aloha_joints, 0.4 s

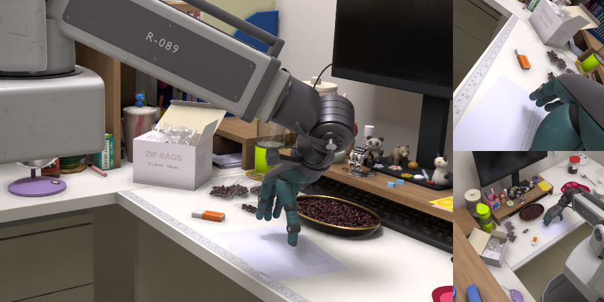R joints 23 65 6 37 -79 -112, 454 -61 793, -4 1 -100, 21 98 0, 93, tips 15 -10 122, 21 103 119, 4 105 123, -13 105 119, -28 102 98. Torso joints 696. Camera -219 -872 1189, 55 80 -25, 83 -56 4
[0.409, 1.137, 0.006, 0.641, -1.372, -1.958, 1.00, 0.015, -0.010, 0.122, 0.021, 0.103, 0.119, 0.004, 0.105, 0.123, -0.013, 0.105, 0.119, -0.028, 0.102, 0.098, 0.696]

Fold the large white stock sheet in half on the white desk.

[0.412, 1.131, 0.009, 0.641, -1.369, -1.963, 1.00, 0.015, -0.010, 0.122, 0.021, 0.103, 0.119, 0.004, 0.105, 0.123, -0.013, 0.105, 0.119, -0.028, 0.101, 0.098, 0.696]
